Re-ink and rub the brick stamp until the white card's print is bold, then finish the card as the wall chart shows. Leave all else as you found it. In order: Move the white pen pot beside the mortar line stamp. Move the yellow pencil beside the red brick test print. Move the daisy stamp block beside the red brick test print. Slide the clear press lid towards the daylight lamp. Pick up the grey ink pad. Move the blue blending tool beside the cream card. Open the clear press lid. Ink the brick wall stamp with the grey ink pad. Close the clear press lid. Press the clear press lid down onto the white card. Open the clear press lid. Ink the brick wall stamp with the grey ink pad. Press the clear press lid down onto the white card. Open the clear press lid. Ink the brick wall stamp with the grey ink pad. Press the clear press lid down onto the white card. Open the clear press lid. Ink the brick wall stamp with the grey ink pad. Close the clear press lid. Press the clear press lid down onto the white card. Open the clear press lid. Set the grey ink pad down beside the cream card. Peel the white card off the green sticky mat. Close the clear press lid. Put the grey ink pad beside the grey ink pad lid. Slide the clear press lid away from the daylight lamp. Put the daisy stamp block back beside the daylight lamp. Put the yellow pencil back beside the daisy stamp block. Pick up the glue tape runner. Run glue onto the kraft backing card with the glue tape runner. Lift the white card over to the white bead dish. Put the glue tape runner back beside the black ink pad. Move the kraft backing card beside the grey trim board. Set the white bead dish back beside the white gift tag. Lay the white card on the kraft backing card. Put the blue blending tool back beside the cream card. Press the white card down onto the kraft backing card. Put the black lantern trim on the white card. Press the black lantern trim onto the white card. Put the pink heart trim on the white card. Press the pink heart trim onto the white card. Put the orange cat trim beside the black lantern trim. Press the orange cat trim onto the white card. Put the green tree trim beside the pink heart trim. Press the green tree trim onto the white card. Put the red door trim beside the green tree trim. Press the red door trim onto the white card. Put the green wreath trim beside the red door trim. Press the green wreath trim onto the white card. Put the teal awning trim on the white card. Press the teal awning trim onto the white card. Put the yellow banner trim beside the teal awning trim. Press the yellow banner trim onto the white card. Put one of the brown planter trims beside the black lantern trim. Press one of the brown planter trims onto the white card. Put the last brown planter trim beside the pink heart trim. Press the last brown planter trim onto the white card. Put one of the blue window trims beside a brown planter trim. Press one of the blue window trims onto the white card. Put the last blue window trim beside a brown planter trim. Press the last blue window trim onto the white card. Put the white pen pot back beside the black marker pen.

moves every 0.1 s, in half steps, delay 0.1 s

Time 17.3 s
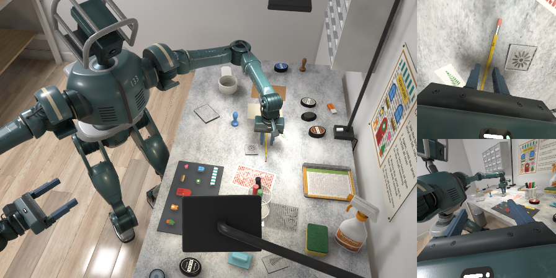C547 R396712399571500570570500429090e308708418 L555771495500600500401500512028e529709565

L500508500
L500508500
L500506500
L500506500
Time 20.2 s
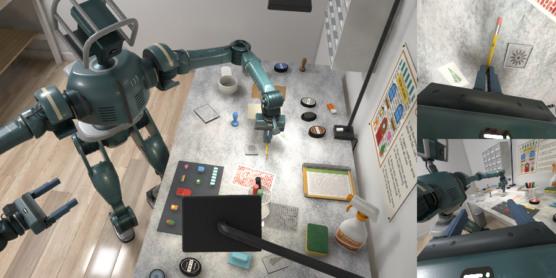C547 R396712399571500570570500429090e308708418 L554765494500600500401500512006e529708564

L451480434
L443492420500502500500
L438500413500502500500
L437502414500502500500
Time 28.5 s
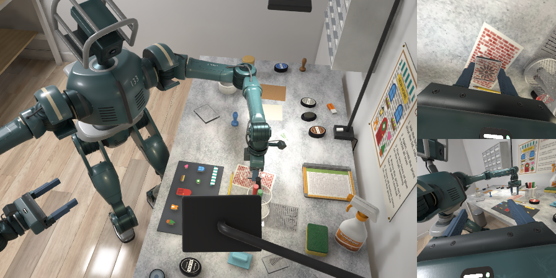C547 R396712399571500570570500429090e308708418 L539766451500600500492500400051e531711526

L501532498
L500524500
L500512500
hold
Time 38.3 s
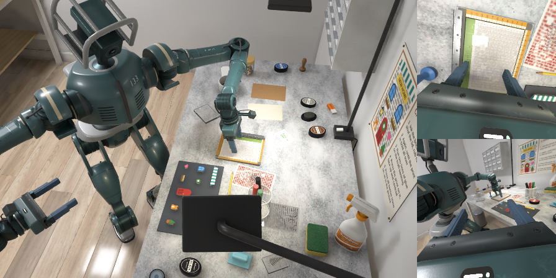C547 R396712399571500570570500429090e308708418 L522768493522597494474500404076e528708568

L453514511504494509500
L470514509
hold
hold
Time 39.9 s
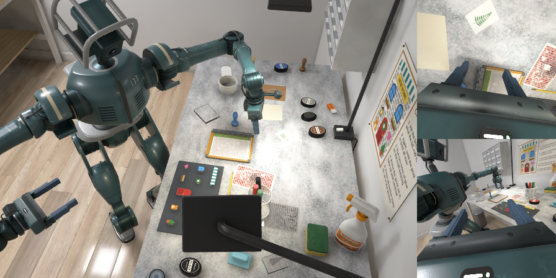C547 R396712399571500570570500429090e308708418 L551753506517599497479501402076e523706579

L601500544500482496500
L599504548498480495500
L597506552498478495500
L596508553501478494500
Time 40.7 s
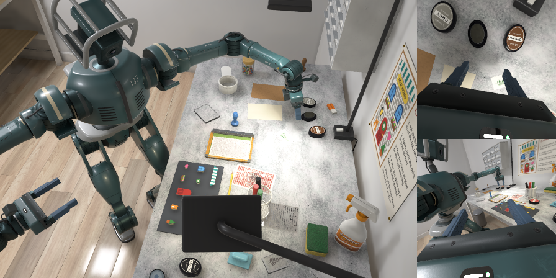C547 R396712399571500570570500429090e308708418 L592755528522597502507500400076e524706577

L582504541499482493500
L565506532500486496500
L544504523499490497500
L524502510
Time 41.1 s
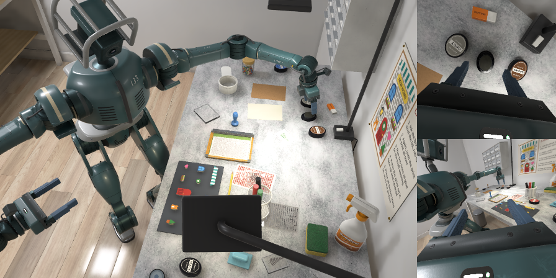C547 R396712399571500570570500429090e308708418 L606756536524597504518500402076e527706570

L508500502501498498500
L501500498
hold
hold
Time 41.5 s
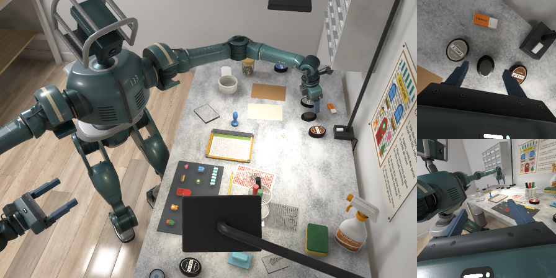C547 R396712399571500570570500429090e308708418 L607756536525597505519500402076e528706569

L496522498500496500496
L496542495501490498500
L496550495501490498500
L496544495500492500500
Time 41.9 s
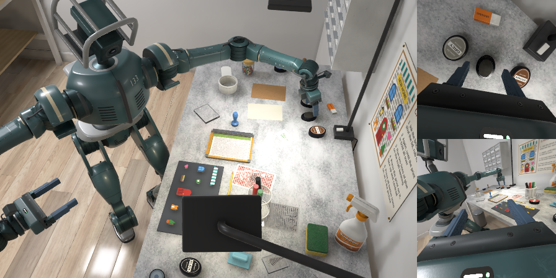C547 R396712399571500570570500429090e308708418 L606763535526596506523500403072e527707569

L496540498
L498534499
L500520500
hold
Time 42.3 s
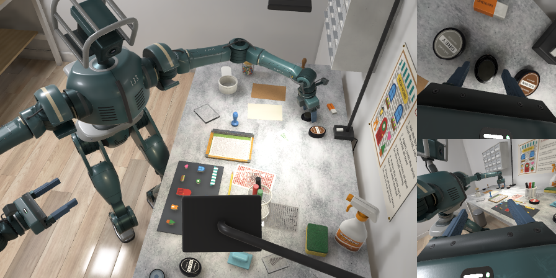C547 R396712399571500570570500429090e308708418 L606770535525597507525500403072e528709569

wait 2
L500502500
L500506500
L500508500
L500508500
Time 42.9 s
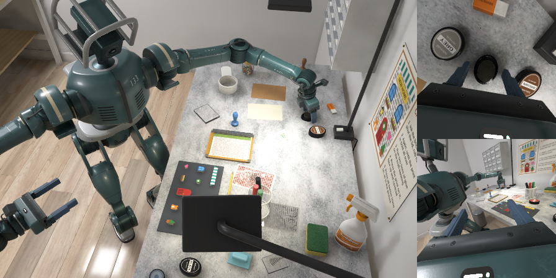C547 R396712399571500570570500429090e308708418 L606771535525597507525500403072e528709569

L500506500
L500506500
L500506500
L500500500
hold
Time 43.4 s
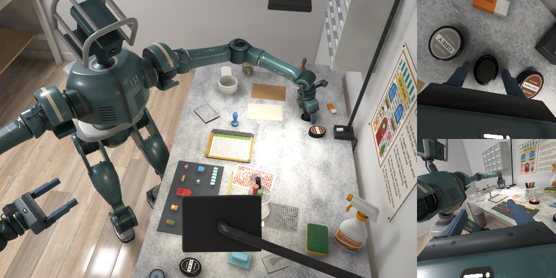C547 R396712399571500570570500429090e308708418 L606772535525597507525500403072e528709568

hold
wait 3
L500498500
L500498500500500500460
L500498500500500500460
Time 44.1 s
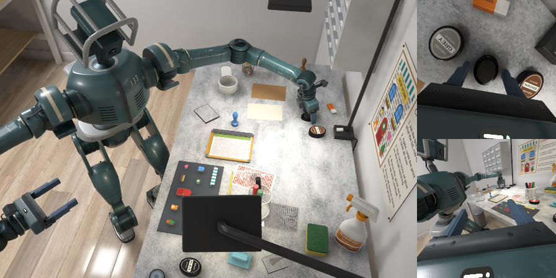C547 R396712399571500570570500429090e308708418 L606771535525597507525500403067e528709568

L500498500500500500460
L500500500500500500460
L500500500500500500490
L500500500500500500490
L500500500500500500490
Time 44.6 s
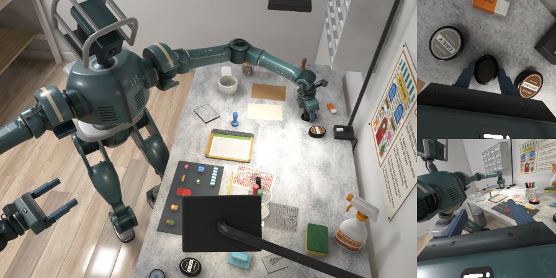C547 R396712399571500570570500429090e308708418 L606771535525597507525500403052e528709569

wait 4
R525500513 L500472500
R551502527 L496442498498500499500
R576502540 L480422487493504501500
R589502545 L459424471486508504500
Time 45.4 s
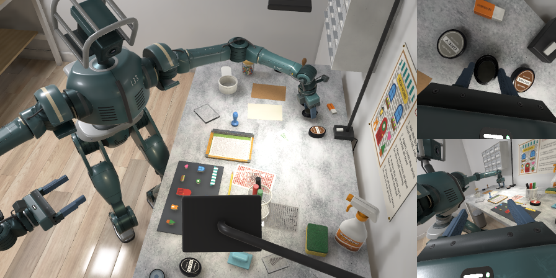C547 R405712404571500570570500429090e310709416 L604761534525597504524498403052e527707571

R596504549 L436442455480510508500
R597504552 L418464441475512509500
R599502552 L409476433470516509500
R600502551e559514461 L407478432470516509500
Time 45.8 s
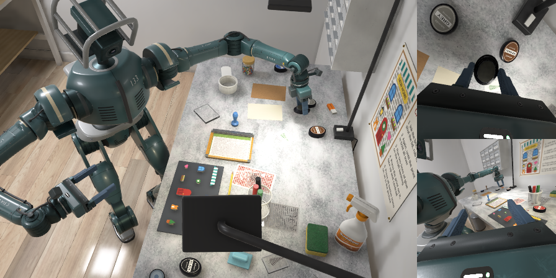C547 R426713415571500570570500429090e319714410 L589752522520597486516482403052e522706580

R600502551 L406476434470516509500
R598504550499500502500 L407476432469516511500
R594504550 L404476433469516511500
R586502543 L406476434469516511500
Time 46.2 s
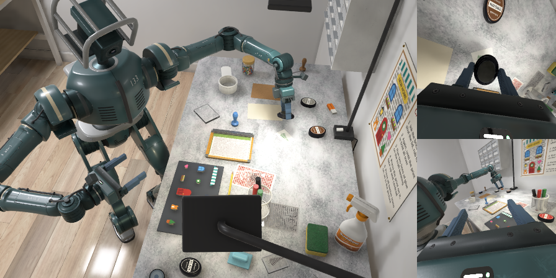C547 R446713426570500571571500430090e333717402 L569747508512592464507463407052e518705587

R566502533 L404474433468516508500
R545502522 L406474434468516508500
R524502510 L404474433469516511500
L406474434469516511500
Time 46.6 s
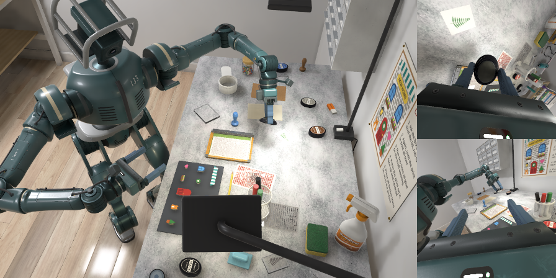C547 R456714432571500571571500429090e342719399 L550741494501583444500444417052e514704591

Re502500501 L406472434470516509500e495508504
L405470436470516509500
L405470436470516509500
L405474436470516509500
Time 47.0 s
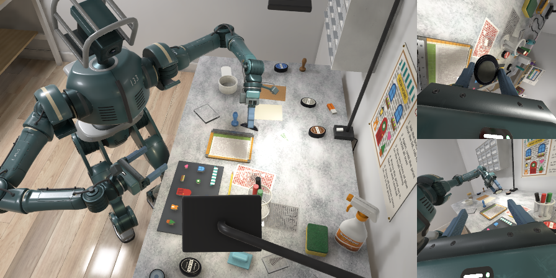C547 R456714431571500571571500429090e342719399 L530735481490569428495427431052e514705592

L407472437468516510500
L406470439469516511500
L407470441470516509500
L406470439470516509500
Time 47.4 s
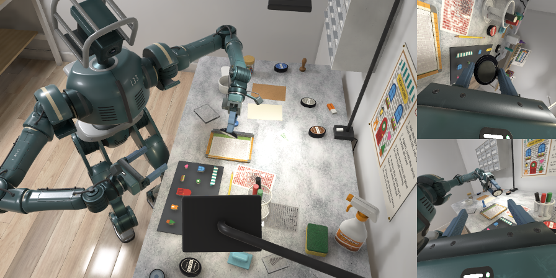C547 R456714432571500571571500429090e342719399 L510729468477550417493414450052e517705588

L406472439470516509500
L407470441470516509500
L407470441469516506500
L408470442471514507500
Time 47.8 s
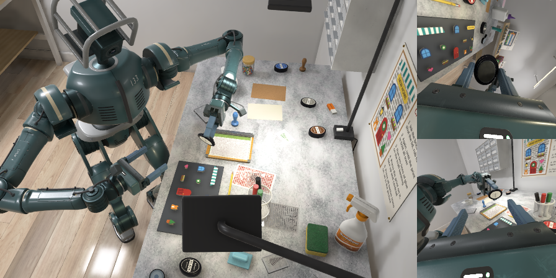C547 R456714432571500571571500429090e342719399 L491723455464530411494405470052e524706577

L427476454476512507500e529500436
Re501498498 L447482467481508506500e520490449
L459486474486506504500e514492456
L457488475487508502500
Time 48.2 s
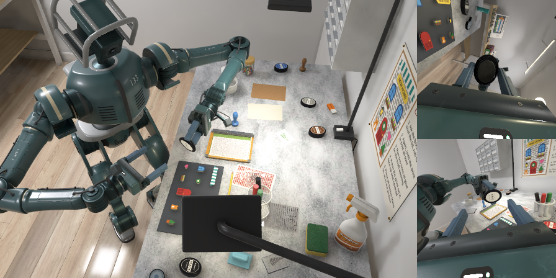C547 R456714432571500571571500429090e342719399 L478719447457515411496401485052e529706565

Re498490499 L455486474487508502500
L451484472485506503500
L452484470483506507500
L462484473486506506500
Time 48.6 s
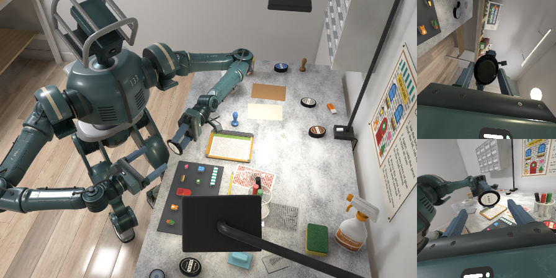C547 R456714432571500571571500429090e342718399 L468715441451505413498400495052e531718554

R500500500 L472488481489504503500
L484494492
L495498497
hold
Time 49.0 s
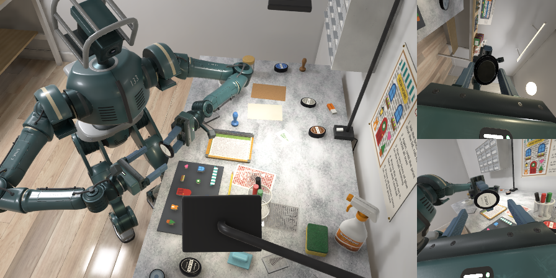C547 R456714432571500571571500429090e342718399 L464714438450500413499400500052e530725549

hold
hold
R515500515500500500494
R529500527
R535498532
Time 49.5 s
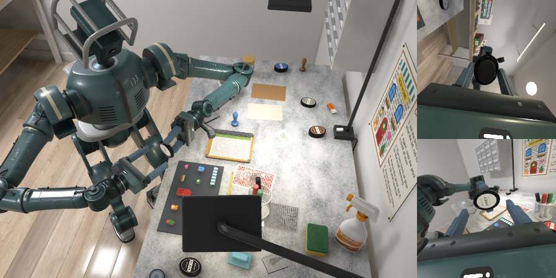C547 R459714434571500571571500429084e345718398 L464714438450500413499400500052e530725549

R531498528498500499500
R525500525
R523500521
R513500514
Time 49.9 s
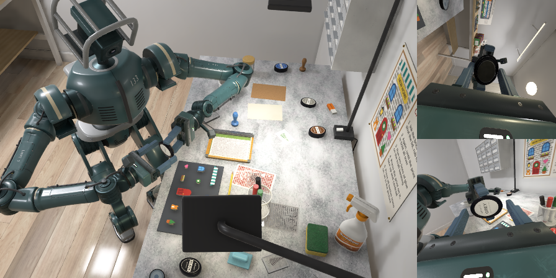C547 R465713440571500571571499429084e351719397 L464714438450500413499400500052e530725549

hold
hold
R500500500500500500493
hold
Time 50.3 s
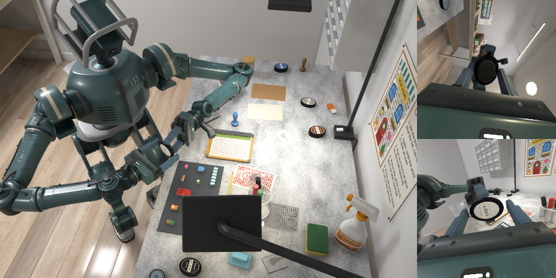C547 R466713440571500571571499429082e351719397 L464714438450500413499400500052e530724549

hold
R500500500500500500493
hold
R500500500500500500493
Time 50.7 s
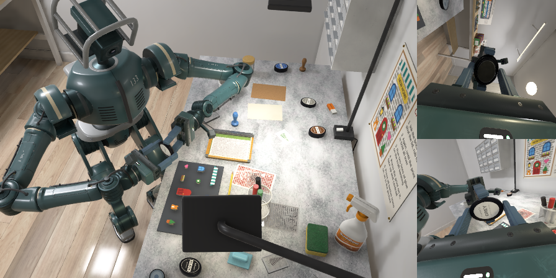C547 R466713440571500571571499429070e351719397 L464714438450500413499400500052e530724549

hold
R500500500500500500493
hold
hold
L500500500500500500514
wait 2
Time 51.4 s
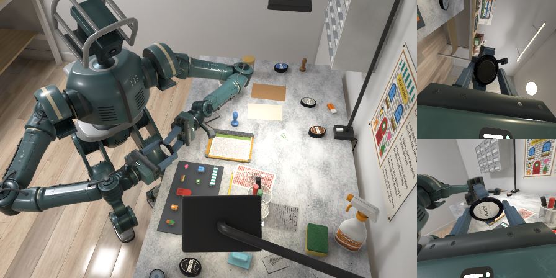C547 R466713440571500571571499429069e351719397 L464714438450500413499400500059e530724549

hold
hold
hold
L500500500500500500514
hold
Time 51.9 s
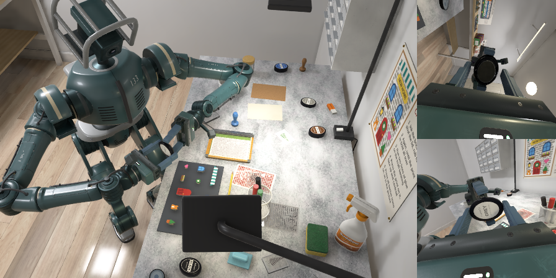C547 R466713440571500571571499429069e351719397 L464714438450500413499400500071e530724549

hold
hold
L503502504503502499505
L508506511507502495500
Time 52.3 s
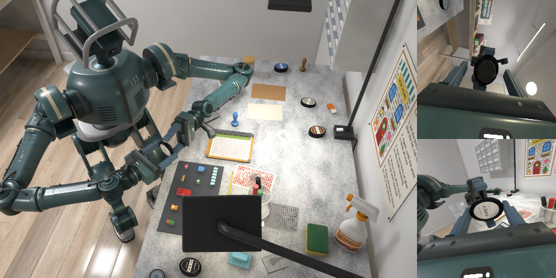C547 R466713440571500571571499429069e351719397 L464714438449501414499400499085e530723549

L512510516510502490500
L516510517510504490500
L516510517510504490500e504422522
Re501498498 L523512517514500487500e498442526
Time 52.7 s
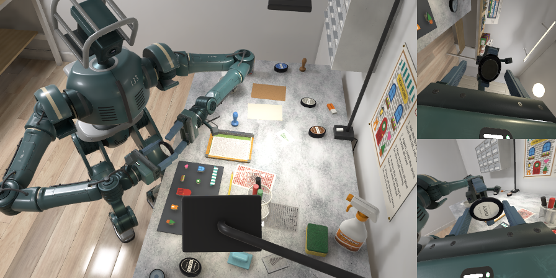C547 R466713440571500571571499429069e351719397 L467716442448510415492401492085e532708554

L526522523524504481500e497480528
L529532531529508475500
L529538536533510472500
L538544538539510464500
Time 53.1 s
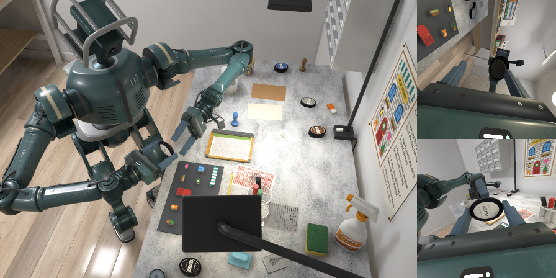C547 R466713440571500571571499429069e351718397 L473722448449535422476406474085e530705560

L552552543550512456460
L571558542556514450500
L583558535557514449500
L599558523557514449500
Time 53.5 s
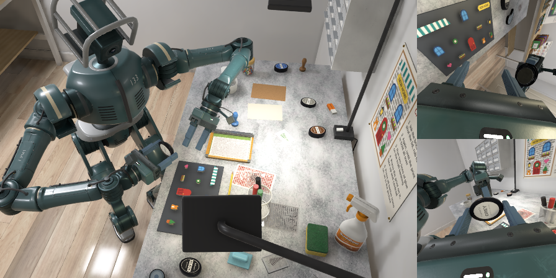C547 R466713440571500571571499429069e351718397 L487733457461576448445435448065e531700556

L608554510556512450500e505466421
L612550503555512452500
L606544500552512453500
L587536498543510462500
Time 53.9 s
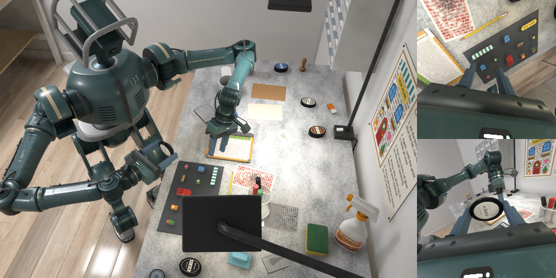C547 R466713440571500571571499429069e351718397 L509744459487598485424480438045e532694540

L564526498529506470500
L538514497517502482500
L514506499
hold
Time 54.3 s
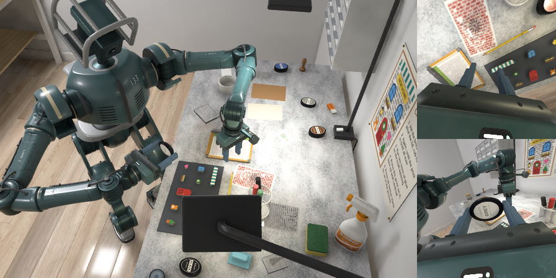C547 R466713440571500571571499429069e351718397 L518747458500600500421500438045e531693532

hold
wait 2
B500500502
B501498509
B502495520
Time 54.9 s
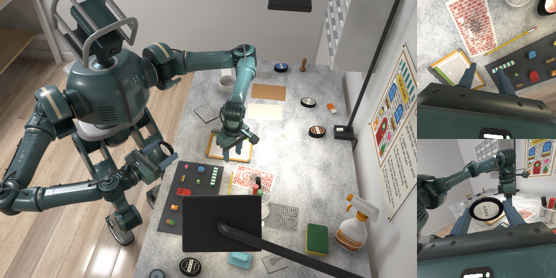C547 R466713441570500571571499430069e352718397 L518747459500600500422500437045e531693533

B503492533
B505490544
B506488554
B507486563
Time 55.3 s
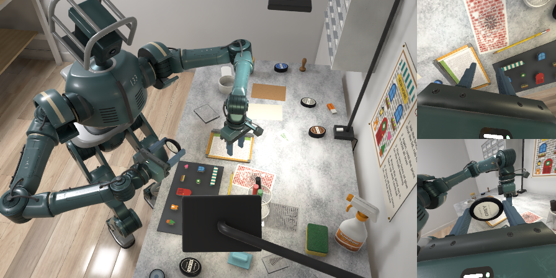C547 R473713445561500579579499439069e365718388 L522747470500600500430500428045e526693545

B507484570
B508482576
B509482578
B509482579
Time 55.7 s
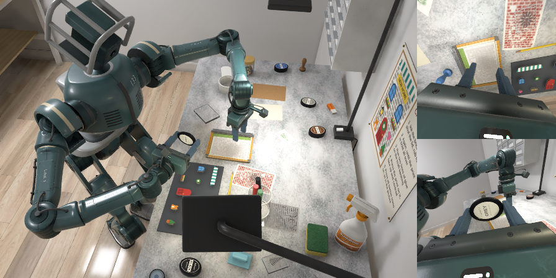C547 R483713455542500591591499458069e391718376 L526747490500600500447500415045e514693564

B509482579
B508483577
B508484571
B507485565
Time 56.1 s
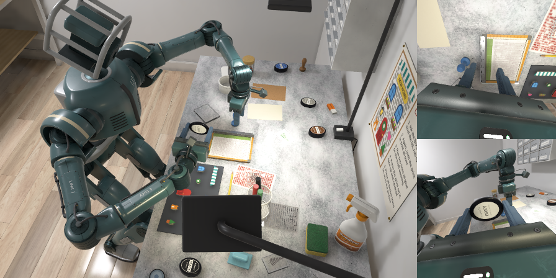C547 R492713468521500598598499479069e420718370 L526747511500600500468500405045e497693580

B506487556
B505490547
B504492536
B502494525
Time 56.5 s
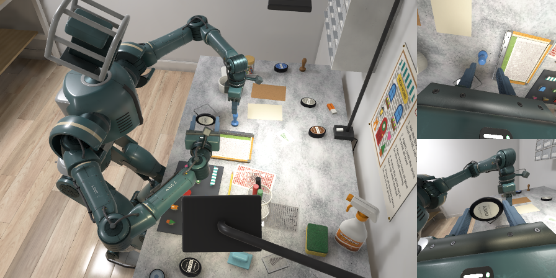C547 R496713477507500600600499493069e438718369 L523747524500600500481500402045e485693589

B501497512
hold
hold
hold
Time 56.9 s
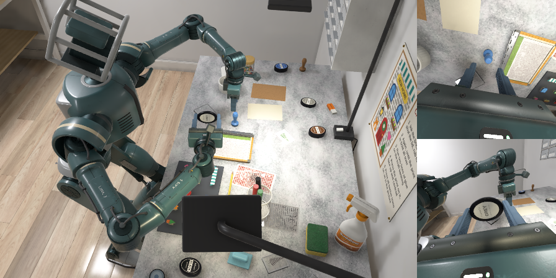C547 R496713478505500600600499495069e441718369 L523747526500600500484500401045e483693590

hold
L505522496500500500497
L509544491
L508556493
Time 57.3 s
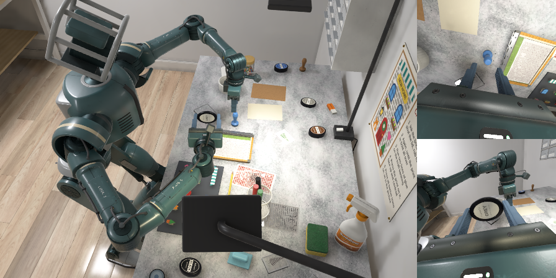C547 R496713478505500600600499495069e441718369 L523752525500600500484500401042e484695589

L504552497500502500500
L503546499
L501538498
L500524500
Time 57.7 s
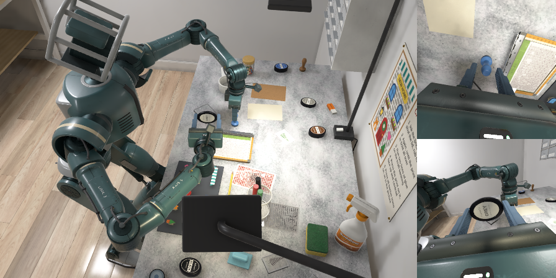C547 R496713478505500600600499495069e441718369 L524761525500600500483500402042e485699588

hold
hold
L500500500500500500496
hold
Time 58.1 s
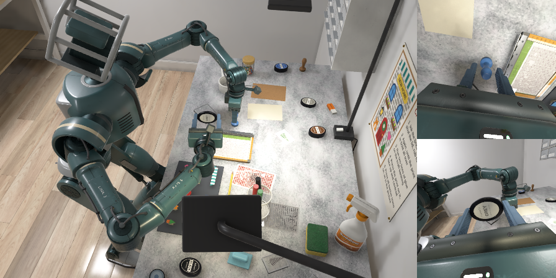C547 R496713478505500600600499495069e441718369 L524763525500600500483500402038e485699588

L500500500500500500496
hold
L500500500500500500496
hold
